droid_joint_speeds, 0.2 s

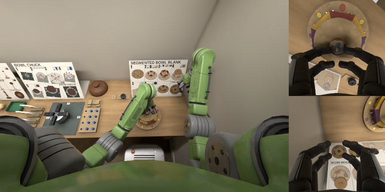R joints 9 -17 84 51 107 162 8, 483 -265 212, -1 0 -100, 0 100 0, 27, tips 18 -22 147, 18 21 147, -18 21 147, -18 -21 146. L joints -35 -17 49 80 123 142 99, 389 -11 90, 3 0 -100, -50 87 -1, 23, tips 18 21 131, 18 -18 131, -18 -12 128, -18 12 128. Torso joints 764. Base. Head 0 60. Camera 99 -1 793, 49 0 -87, 0 -100 0

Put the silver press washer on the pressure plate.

[0.00, 0.00, 0.00, 0.00, 0.00, 0.00, 0.00, 0.79, 0.000, 0.000, 0.000, 0.000, 0.000, 0.000, 0.000, 0.000, 0.000, 0.000, 0.000, 0.000, 0.00, 0.00, 0.00, 0.00, 0.00, 0.00, 0.00, 0.82, 0.000, 0.022, 0.005, 0.000, -0.031, 0.010, 0.000, -0.005, 0.000, 0.000, 0.005, 0.000, 0.000, 0.000, 0.000, 0.00, 0.00, 0.00]
